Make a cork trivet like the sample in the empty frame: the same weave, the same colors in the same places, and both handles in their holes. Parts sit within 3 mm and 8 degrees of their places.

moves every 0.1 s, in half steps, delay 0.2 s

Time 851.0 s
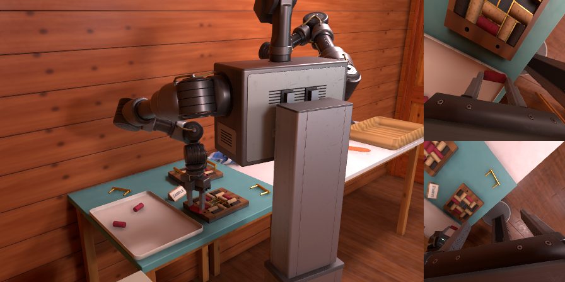C519 R556606616500600500598501518110e606510640 L488672570500600499579500438047e433579569

L589504593502526499500
L580508582502518499500
L564510566502512499500
L544518544
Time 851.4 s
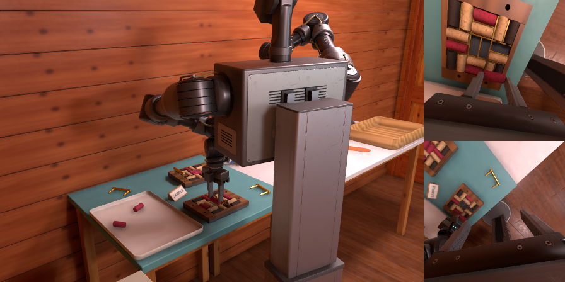C519 R556606616499600500598501518110e606510640 L506673588500600499567500426047e452579581

L527524527
L512520511
L503514503
hold
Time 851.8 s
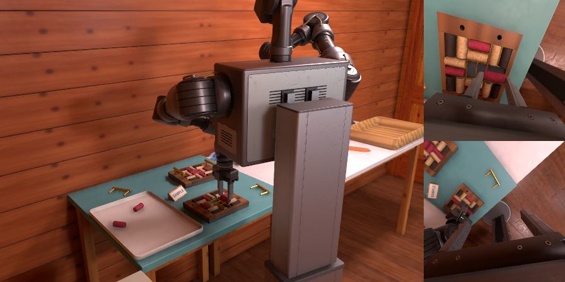C519 R556606616499600500598501518110e606510640 L513677595500600500565500424047e459582583

hold
hold
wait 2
L500508497
L501516494
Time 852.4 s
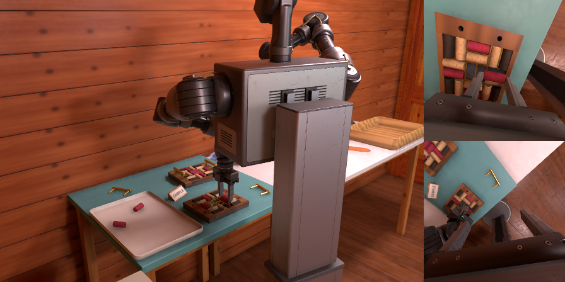C519 R556606616499600500598501518110e606510640 L513678595500600500565500424047e459582583

L504522492
L505524493
L505524496
L500522500501500502500
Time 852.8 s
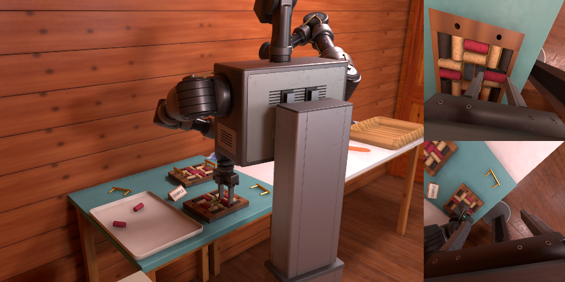C519 R556606616499600500598501518110e606510640 L513682594500600500565500424047e460585583

L500518500
L500514500
hold
L500510500
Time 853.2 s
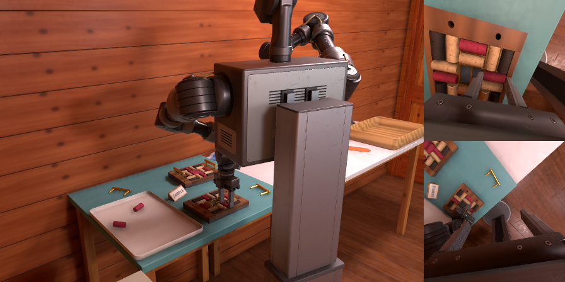C519 R556606616499600500598501518110e606510640 L513684594500600500565500424047e461587582

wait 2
L500506500
L500502500500500500510
L500500500500500500508
hold
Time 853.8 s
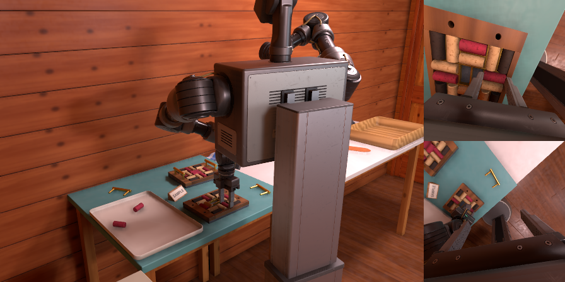C519 R556607616499600500598501518110e606510640 L513684594500600500565501424047e461587582

hold
L499496498
L496486498
L490474498
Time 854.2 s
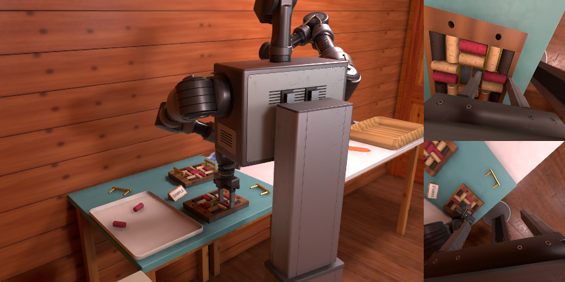C519 R556606616499600500598501518110e606510640 L513684594500600500565501424055e461587582

L471474490
L448482483500498500500
L419492476500492500500
L399496468499486498500
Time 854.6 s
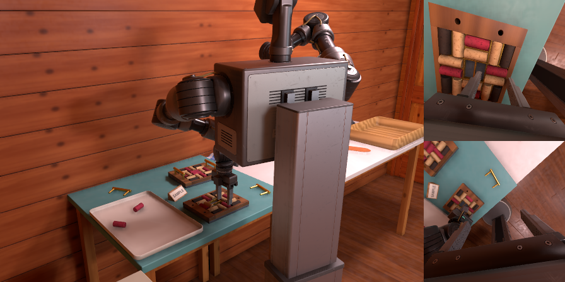C519 R556606616499600500598501518110e606510640 L510680592499600500565501424055e458584582

L382498462499480498500
L375498460500474500500
L373498462500472500500e396480423
L375500460500472500500e402476418
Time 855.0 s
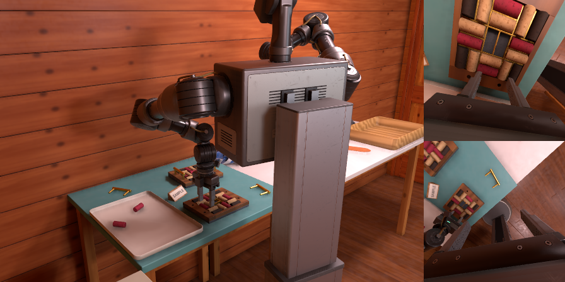C519 R556606616499600500598501518110e606510640 L489679586500600500573500431055e440582574

L375500460500472500500
L372500460500470500500
L372498460500470500500
L372498460500472500500
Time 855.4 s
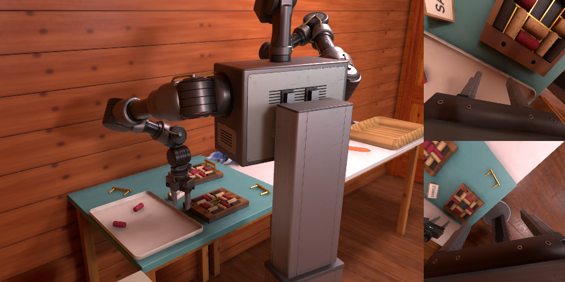C519 R556607616499600500598501518110e606510640 L461679578500600500586500449055e416577552

L372498460500472500500
L373498462500472500500
L376500462500474500500e463474417
L377500463498478501500
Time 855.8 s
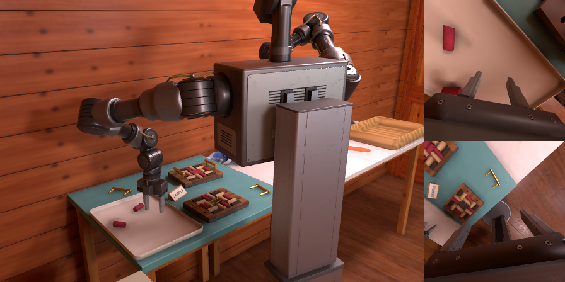C519 R556606616499600500598501518110e606510640 L436679570500600500594500466055e404573532

L393500466498484501500
L409500471500490500500
L437504479
L459506487
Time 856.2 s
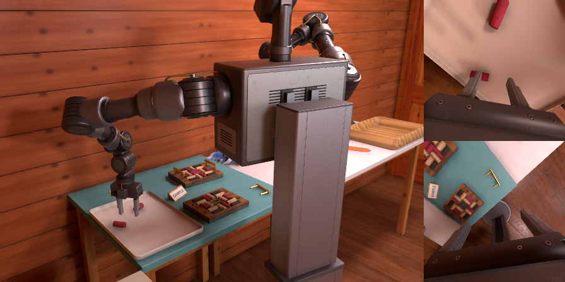C519 R556606616499600500598501518110e606510641 L414679563500600500598499478055e399569520

L481510495
L493508498
L500506500
hold
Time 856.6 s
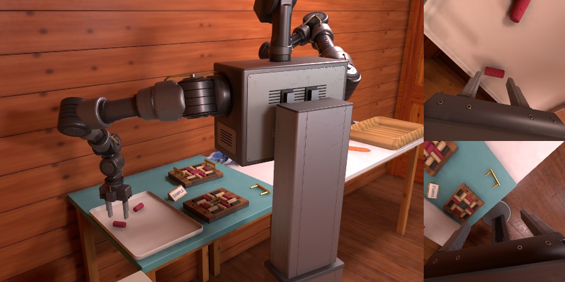C519 R556606616499600500598501518110e606510641 L409680562500600500598500478055e399569517

hold
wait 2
L501512502
L501522502
L501526502
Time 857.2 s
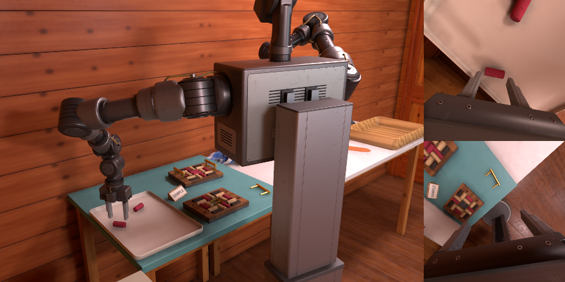C519 R556606616499600500598501518110e606510641 L409681561500600500598500478055e399570518

L498522501501498502460
L500514500501500502460
L500504500500500500460
L500500500500500500490
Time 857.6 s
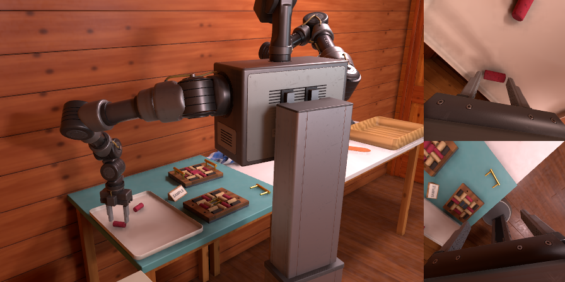C519 R556606616499600500598501518110e606510641 L409686562500600500598500479048e400572519

L500498500500500500490
L501480502500500500490
L505458503
L520444509500498500500
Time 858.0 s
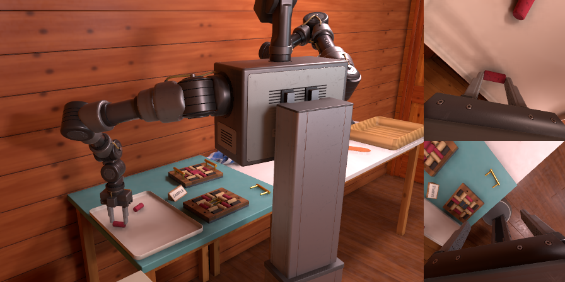C519 R556607616499600500598501518110e606510641 L409686562500600500598500479047e400572519

L541444513500494500500
L569454524500486500500
L590466535500478500500e510490551
L608482544497470500500
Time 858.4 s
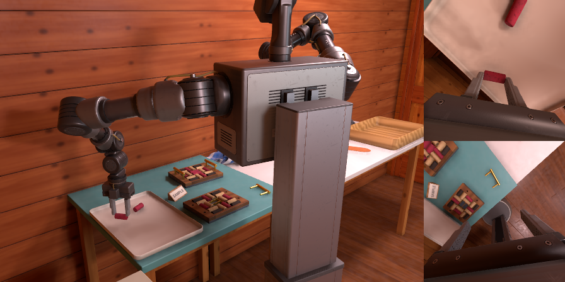C519 R556606616499600500598501518110e606510641 L414675564500600501598500481047e399567519

L616492547497464500500
L622498548500460500500
L623500547500460500500
L622500545500460500500
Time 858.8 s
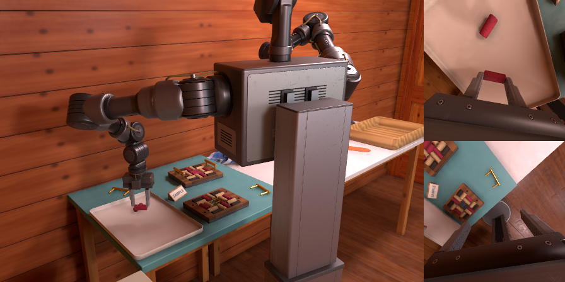C519 R556607616500600500598501518110e606510641 L435672572500600500600500503047e404570535

L622500548500460500500
L622500548500460500500e572522598
L622500548500458500500
L622500548500458500500
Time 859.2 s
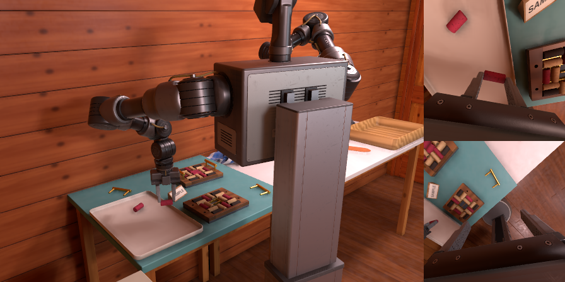C519 R556606616500600500598500518110e606510641 L459672581499600500596500529047e417575554

L623502547500460500500e596504592
L620502546502464499500e602498587
L614504544500470500500
L600508537500478500500
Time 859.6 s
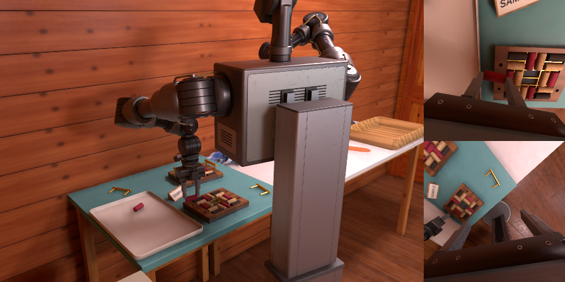C519 R556606616500600500598500518110e606510640 L480672590500600500586500552047e430578568

L583510533500488500500
L555518523
L531524513502498499500
L511522504
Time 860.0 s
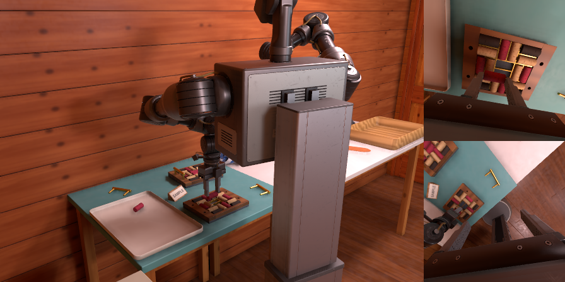C519 R556606616499600500598501518110e606510640 L502674598499600500576501565047e452581581

L503512500
L500506500
hold
hold
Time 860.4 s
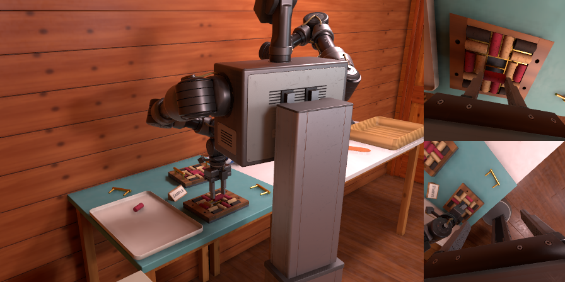C519 R556606616499600500598501518110e606510640 L505678599500600500576500565047e453583580

hold
hold
hold
L499508498
